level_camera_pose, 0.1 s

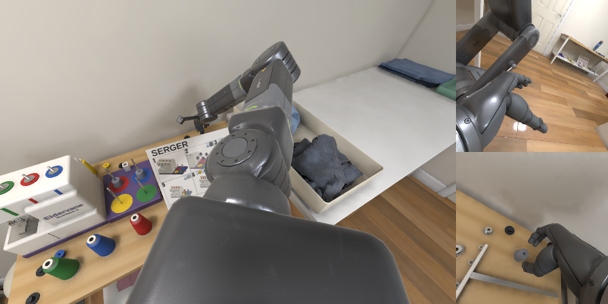R -127 609 652, 0 100 0, -36 0 93, 44, tips 15 17 124, 24 76 125, 7 76 125, -10 41 66, -21 39 60. L 0 880 -423, 65 47 -60, -69 3 -73, 96, tips 15 12 123, 21 -106 124, 4 -106 125, -13 -107 122, -28 -104 102. Base. Head -77 49. Camera 1432, 1 75 66, 100 -1 0
R468652413500600500464500593044t500500500i500500500m500500500r500500500l500500500 L500720144565547440431503427096t500500500i500500500m500500500r500500500l500500500 B500500500 E500500

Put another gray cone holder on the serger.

R468653413500600500464500593044 E501500
